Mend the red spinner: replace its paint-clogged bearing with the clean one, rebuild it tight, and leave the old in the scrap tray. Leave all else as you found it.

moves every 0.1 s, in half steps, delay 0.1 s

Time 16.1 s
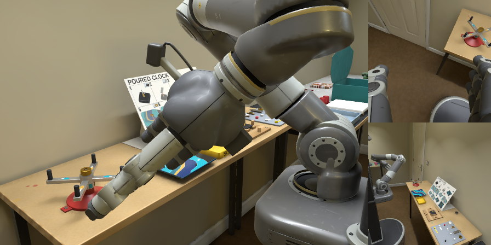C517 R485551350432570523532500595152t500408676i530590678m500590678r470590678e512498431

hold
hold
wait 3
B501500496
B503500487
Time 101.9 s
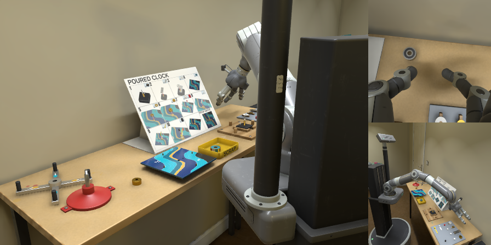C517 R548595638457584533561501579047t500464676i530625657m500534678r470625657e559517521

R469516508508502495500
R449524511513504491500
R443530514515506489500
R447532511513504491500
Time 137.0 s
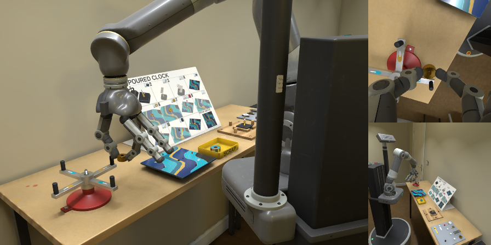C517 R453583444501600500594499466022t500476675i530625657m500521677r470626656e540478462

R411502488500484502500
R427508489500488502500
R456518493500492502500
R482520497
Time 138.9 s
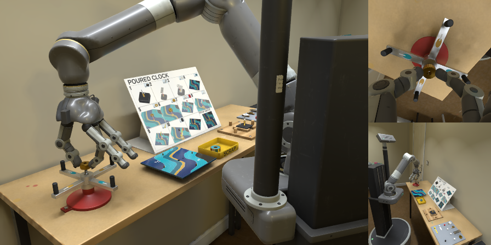C517 R434587441500600500597500477022t500476675i530625657m500521677r470626656e524487467

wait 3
R500506500
R500512500
R500514500
R500514500
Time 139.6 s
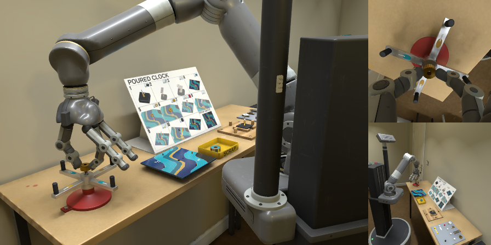C517 R433589441500600500597500477022t500476675i530625657m500521677r470626656e523488467

hold
R500502502502500500500
hold
hold
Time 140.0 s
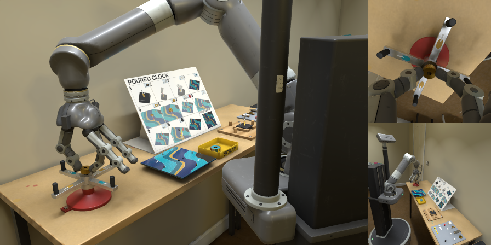C517 R434590441500600500597500477021t500476675i530625657m500521677r470626656e523488467

R500502502500524500500
R500502500500550500500
R500502500500572500500
R502502502500590500500
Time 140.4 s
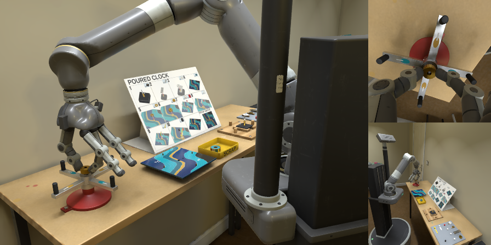C517 R433590441500600500588500453021t500476675i530625657m500521677r470626656e523487465

R502502502500598502500
R502502502500600502500
R502502502500600500500
R502502502500602500500
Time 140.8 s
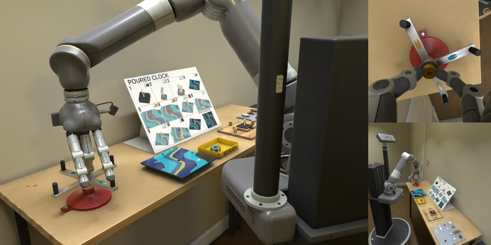C517 R433590441500600500533500406021t500476675i530625657m500521677r470626656e524485460

R502502502500600500500
R502502502500600500500
R502502500500600500500
R502502500500600500500
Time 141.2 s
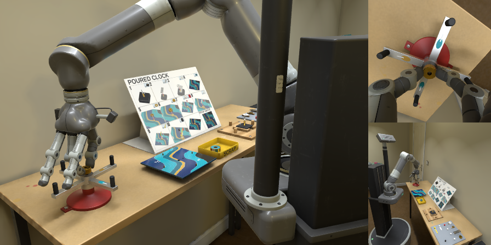C517 R433590441500600500457500410021t500476675i530625657m500521677r470626656e524484455

R502502500500600500500
R502502500500600500500
R502502500500598500500
R502502500500600500500
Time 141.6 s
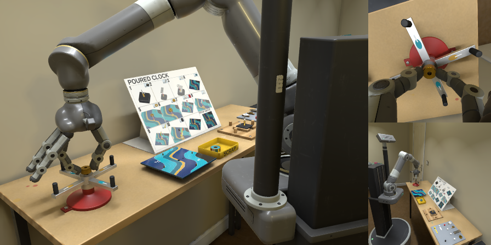C517 R433590441500600501406500465021t500476675i530625657m500521677r470626656e524483451

R502502500500600500500
R502502500500600500500
R502502500500600500500
R502502500500598502500
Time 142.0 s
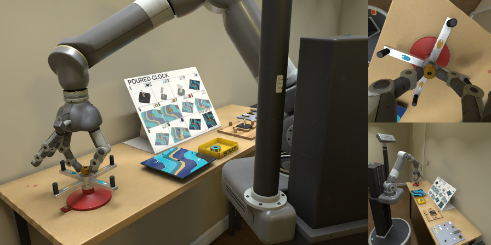C517 R433590442500600501405500531021t500476675i530625657m500521677r470626656e524483448

R502502500500600502500
R502502500500600500500
R500502500500598500500
R500502500500598500500
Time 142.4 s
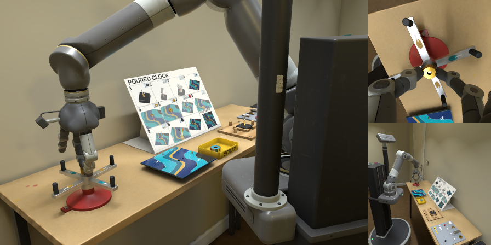C517 R433591442500600501462499592021t500476675i530625657m500521677r470626656e525482443

R500502500500598500500
R500502500500600500500
R500502500500600500500
R500502500500598500500
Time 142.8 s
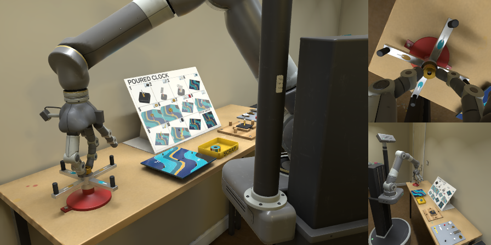C517 R434591441500600501537499593021t500476675i530625657m500521677r470626656e524482439

R500502500500598502500
R500502500500598502500
R500502500500598500500
R500502500500600500500
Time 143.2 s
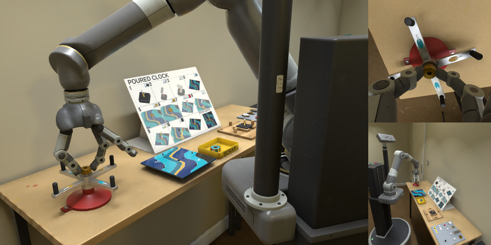C517 R434591441500600500591500541021t500476675i530625657m500521677r470626656e524482436

R500502500500602500500e498502474
R500502502500582500500
R500502500500548500500
R502502502500530500500
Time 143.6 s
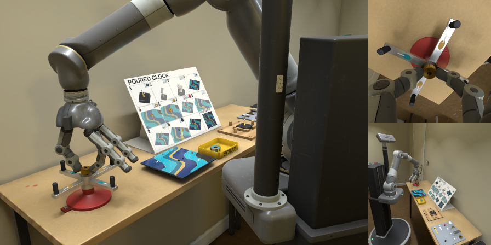C517 R433591441500600500597500475021t500476675i530625657m500521677r470626656e524483431

R502504502500526500500e498506468
R502502500500520500500e497508454
hold
R502502502
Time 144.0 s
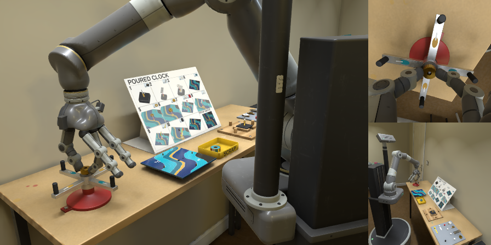C517 R433591441500600500591500459021t500476675i530625657m500521677r470626656e524484426

hold
hold
R500502500500498500500t500507498i500501499m500490497
R500502500500494500500t500501500i500501500m500499500
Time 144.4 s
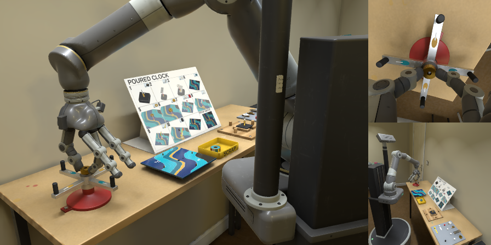C517 R433591441500600500591500459022t500476675i530625657m500521677r470626656e524484425

R500502500500490500500t500499500m500501500
R500502500500484500500t500497500i500499501m500502500
R502502498500468500500t500496500m500503500
R502500498500450500500t500492500m500507500
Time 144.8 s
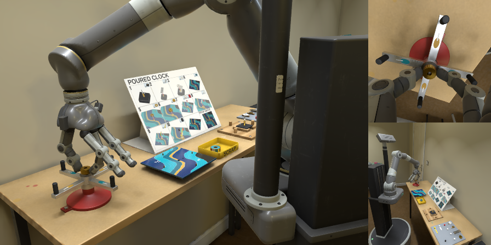C517 R434591441500600500596500473027t500473676i530624658m500524677r470626656e524484426

R500498500500426500500t500493500i500501499m500508500r500499501
R498500500500406500500
R500500500500400500500i500502498
R500498500500398500500
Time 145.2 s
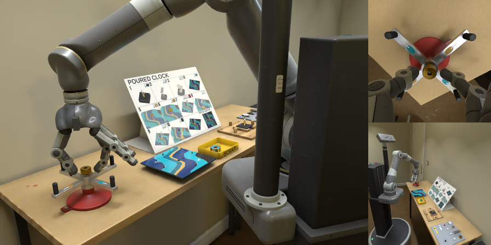C517 R433591441500600500592500538041t500467676i530623659m500531677r470625657e524483431

R500498500500398500500
R500500500500398500500
R502500500500398500500
R502500500500398500500
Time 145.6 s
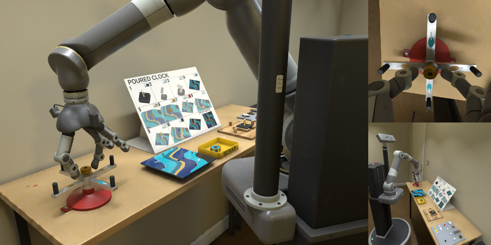C517 R433591441500600501537499593042t500466676i530623659m500532677r470625657e524482435

R500500500498398498500
R500500500500398498500
R500500500500398500500
R502500500498400500500e501500512
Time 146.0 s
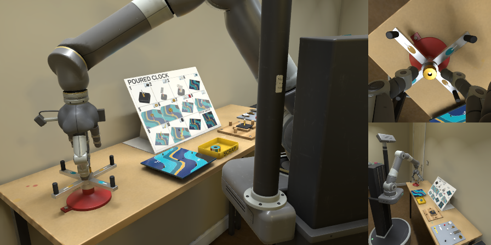C517 R433591441500600501459499591042t500466676i530623659m500532677r470625657e524482440

R502500500500398500500
R500500500500398500500
R500500500500398500500
R500500502500398500500
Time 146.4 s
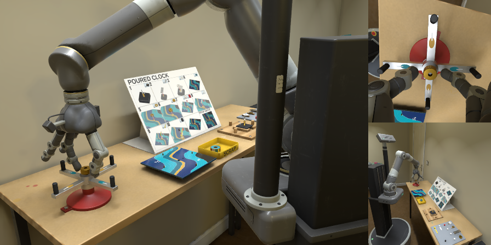C517 R433591441500600500406499534042t500466676i530623659m500532677r470625657e524482443

R500500500500398498500
R500500500500398498500
R500500500500398500500
R502500500500400500500
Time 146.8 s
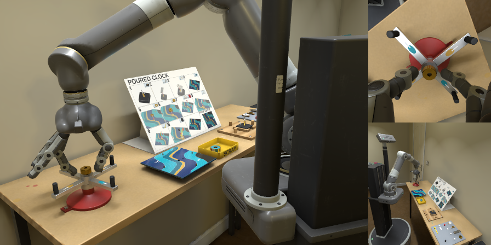C517 R433591441500600500410500456042t500466676i530623659m500532677r470625657e524483448

R502500500500398500500
R500500500500398500500
R500500500500398500500
R500500500500398500500
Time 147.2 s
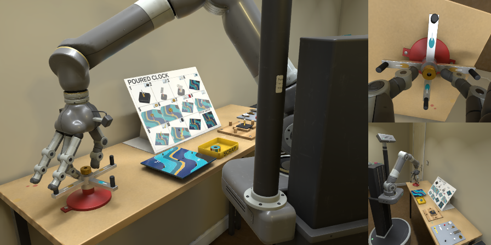C517 R434591441500600500469500405042t500466676i530623659m500532677r470625657e524484452

R500500500500400500500e497504514
R500500502500400500500
R500500500500398500500
R500500500500398500500
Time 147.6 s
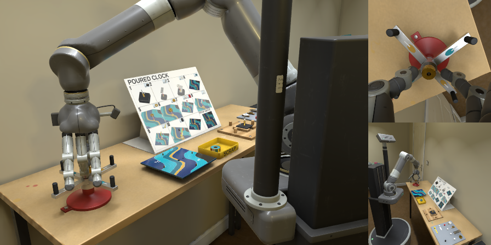C517 R433591441500600500546500411042t500466676i530623659m500532677r470625657e524485456

R500500500500398500500
R502500500502402500500
R502500500502420500500
R500500500500442498500
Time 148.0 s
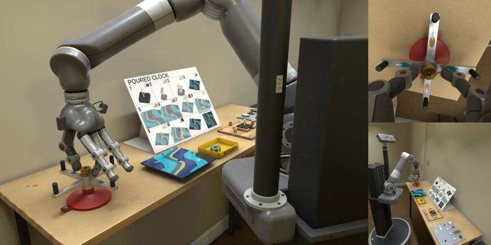C517 R434591441499600501593501464042t500466676i530623659m500532677r470625657e524486461

R500500500500468498500
hold
hold
hold
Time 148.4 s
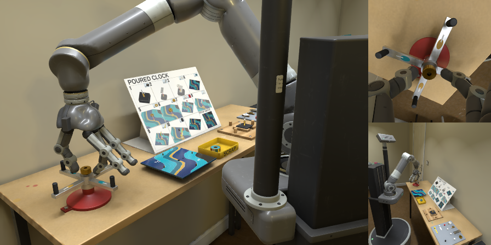C517 R434591441500600501597500478042t500466676i530623659m500532677r470625657e523486462

Rt500510500m500489500
Rt500511500m500485497
Rm500485497
Rm500485496
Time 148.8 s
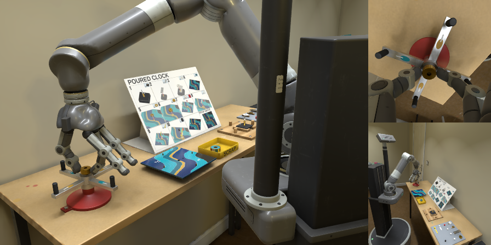C517 R434591441500600501597500477024t500474676i530623659m500521676r470625657e523486462

Rt500506500m500484495
Rt500509500
Rt500512498
Rt500515497
Rt500516494
Rt500517493
hold
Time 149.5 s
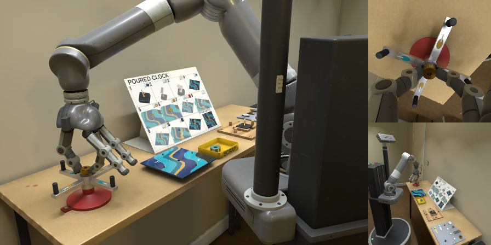C517 R433591441500600501597500477021t500477677i530623659m500521677r470625657e523486462

hold
R502500500500524500500
R502500500500550500500
R502500498500572500500
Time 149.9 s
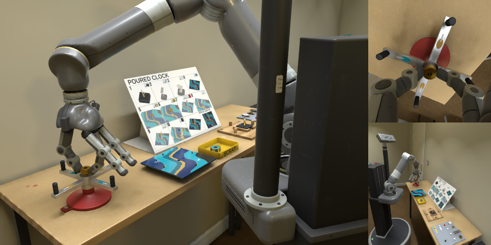C517 R433591441500600501594500465021t500477677i530623659m500522677r470625657e523486461

R502500498500590500500
R504500498500598502500
R504500498500600502500
R502500498500600500500
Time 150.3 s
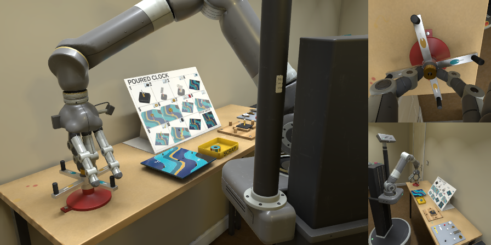C517 R433591441500600501550501414021t500477676i530623659m500522677r470625657e524485457

R502500498500600500500
R502500498500600500500
R502500498500600500500
R502500496500600500500
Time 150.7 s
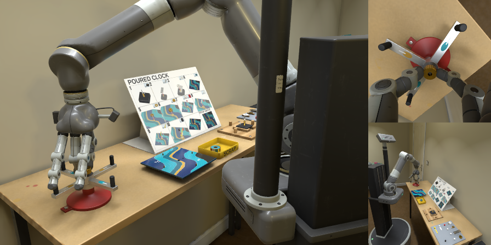C517 R433591442500600500476500403021t500477676i530623659m500522677r470625657e524484452

R502500496500600502500e504494472
R500500496500600502500
R500500496500598500500
R500500496500598500500
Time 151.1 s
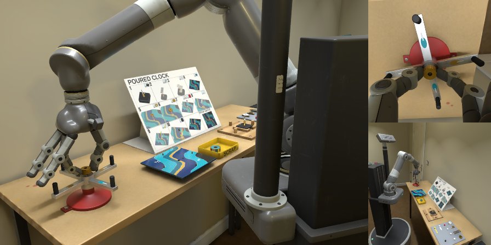C517 R434591442500600500415500448021t500477676i530623659m500522677r470625657e524483448

R500500496500600500500
R500500498500600500500
R500500498500600500500
R500500498500600500500
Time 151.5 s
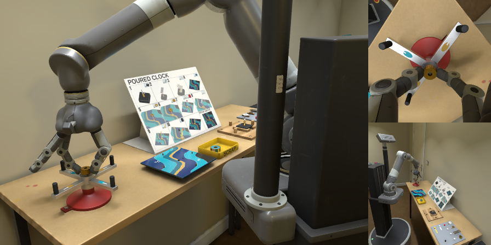C517 R434591441500600500402500522021t500478676i530623659m500522677r470625657e524483444

R498500498500598500500
R498500498500598500500
R500500498500598500500
R500500500500598502500
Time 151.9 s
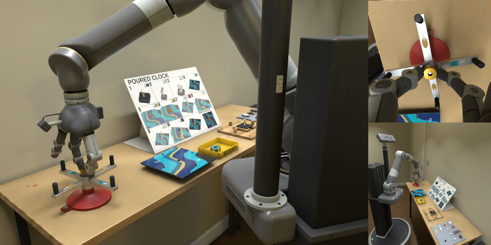C517 R434591441500600500445500584021t500478676i530623659m500522677r470625657e524483440

R500500500500598502500
R500500500500598500500
R500500500500600500500e496502476
R500500500500602500500
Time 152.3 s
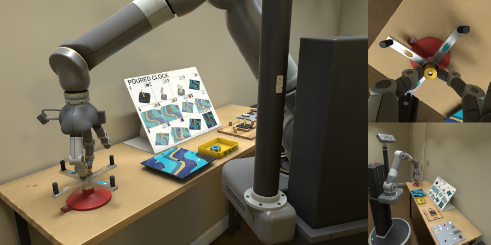C517 R434591441500600500519500598021t500478676i530623659m500522677r470625657e524483435

R500500500500602500500
R500500502500604500500
R502500500500604500500
R502500500500604500500
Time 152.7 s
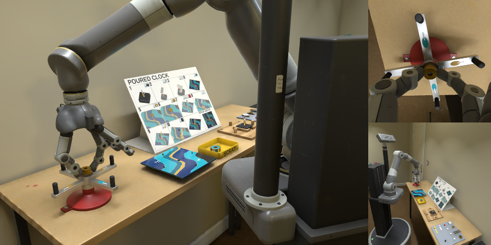C517 R433591441500600500578500563021t500478676i530623659m500522677r470625657e524483432

R502500500500604502500
R504500500500600502500
R504500500500584500500
R502500500500562500500
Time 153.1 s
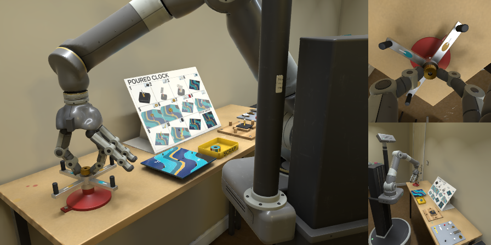C517 R433592441500600500598500480021t500478676i530623659m500522677r470625657e523484427

R504500498500534500500
R504500498
hold
hold
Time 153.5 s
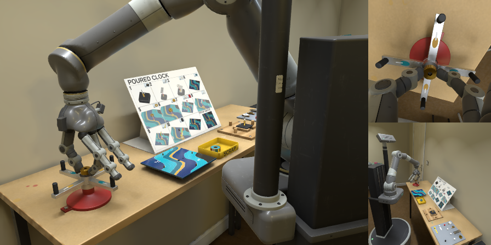C517 R433592441500600500591500458021t500477676i530623659m500522677r470625657e523484426

R502500498500496500500t500500499i500501499m500491497
R502500498500494500500t500500499i500501500m500499500
R502500500500490500500t500499500m500501500
R502500500500484500500t500499500m500503500
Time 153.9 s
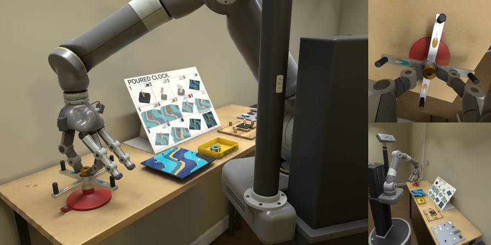C517 R433591441500600500592500461024t500475676i530622659m500522677r470625657e523484426

R500500500500468500500t500498500m500504500
R500500500500450500500t500492499m500508500
R500500500500426500500t500490499i500501499
R502500500500406500500t500493500m500505501
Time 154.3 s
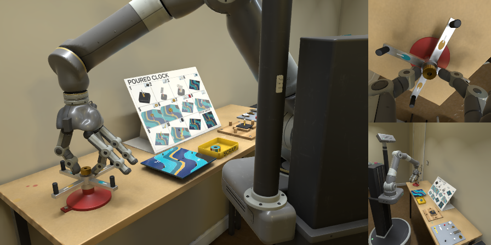C517 R433592441500600501600500501038t500469676i530623658m500530677r470625657e523483429

R502500500500400500500t500497500i500501499
R500498500500398500500e501498514
R500498500500398500500
R500500498498398500500
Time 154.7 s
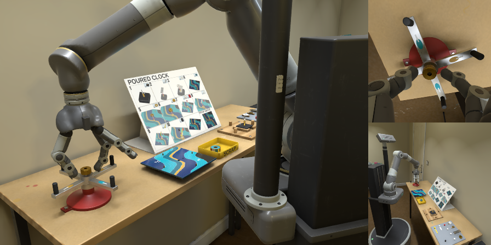C517 R433592441500600501570500572043t500466676i530624657m500532678r470625657e524483432

R500500502500398500500
R500500502500398500500
R502500500500398498500
R500500500500400500500
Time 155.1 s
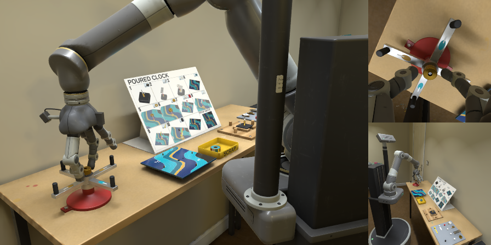C517 R434592441500600501497499600043t500466676i530624657m500532678r470625657e524483437

R500500500500398500500
R502500500500398500500
R500500500500398500500
R500500500500398500500
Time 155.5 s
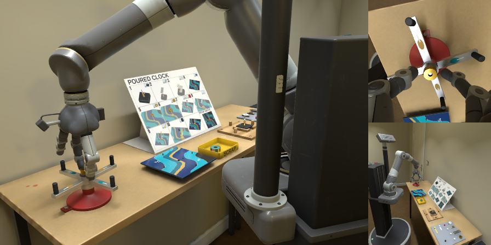C517 R433592441500600500426499568043t500466676i530624657m500532678r470625657e524483442

R502500500500400498500
R502500500500400498500
R500498502500398500500
R500498502500398500500
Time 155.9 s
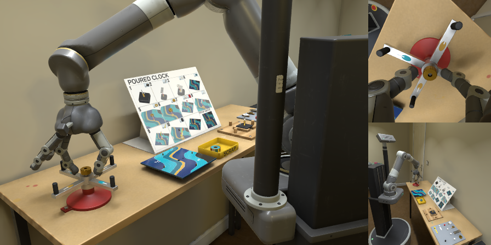C517 R433592441500600500400500495043t500466676i530624657m500532678r470625657e524483446

R500500500500398500500e499502512
R500500500500398500500
R500500498500398500500
R502500502500400498500
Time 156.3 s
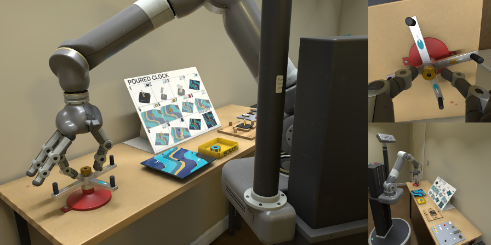C517 R433592441499600500434500425043t500466676i530624657m500532678r470625657e524483450

R500500502500398498500
R500500500500398500500
R500500500500398500500
R500500500500398500500
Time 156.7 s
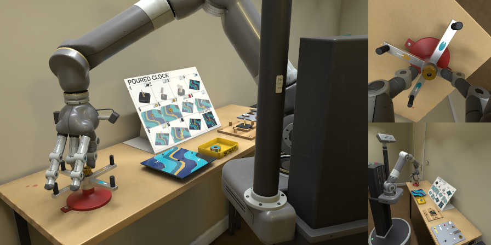C517 R434592441500600500508500400043t500466676i530624657m500532678r470625657e524484455

R500500500500400500500
R500500500500400500500
R500500500500398500500
R500500500500402500500e499504514
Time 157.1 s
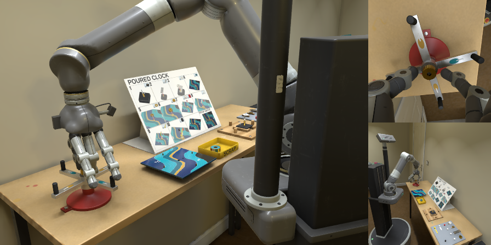C517 R433592441500600500577500436043t500466676i530624657m500532678r470625657e523486460

R502498500500420500500
R502498498500442500500
R500500500500468500500
hold
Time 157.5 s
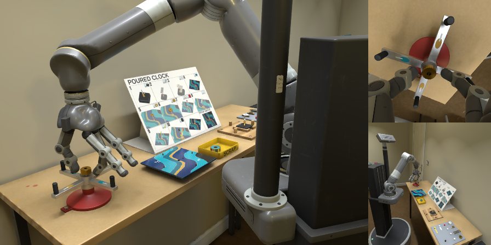C517 R434592441500600500597500477043t500466676i530624657m500532678r470625657e523486462

R500500500
hold
Rt500511500m500489500
Rt500512500m500484497
Rm500483496
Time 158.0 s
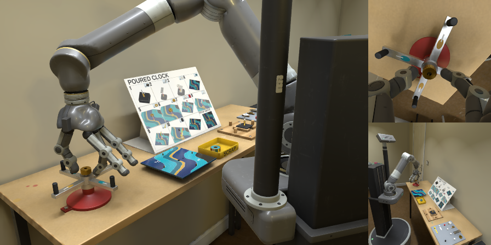C517 R433592441500600500597500478039t500468676i530624657m500530678r470625657e523486462

Rm500483495
Rt500506499m500482493
Rt500508498
Rt500511497
Rt500514496
Rt500516495
Rt500518494
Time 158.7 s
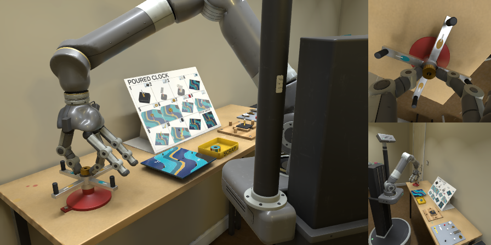C517 R433592441500600500597500477022t500476677i530624657m500521677r470625657e523486462

hold
hold
hold
R502500500500524500500
R502500500500550500500
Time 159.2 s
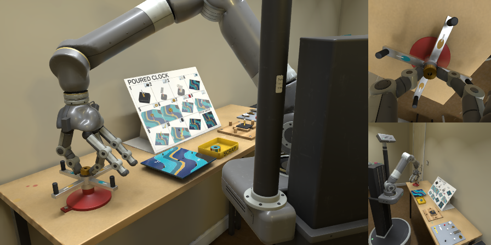C517 R433592441500600500595500470022t500477676i530624657m500522677r470625657e523486461

R502500500500574500500
R504500500500592500500
R504500500500598500500
R504500498500600500500t500500499
